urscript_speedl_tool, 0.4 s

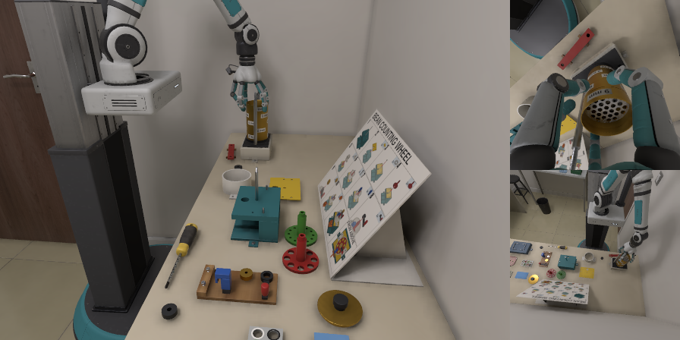R -29 326 1254, 0 100 0, 99 0 -11, 111, tips 0 -27 146, 39 -13 147, 49 66 147, -48 67 146, -39 -13 147. Base. Camera 525, 0 44 90, 100 1 0

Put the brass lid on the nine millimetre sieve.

speedl(in_tool([0.000, 0.001, -0.086, 0.00, 0.00, 0.00]), a=5)
rq_move(84)
set_thumb([0.000, -0.016, 0.000])
set_index([-0.013, 0.004, 0.001])
set_middle([-0.014, -0.018, 0.000])
set_ring([0.013, -0.019, 0.000])
set_little([0.011, 0.003, 0.000])
set_base([0.000, 0.000, 0.000])
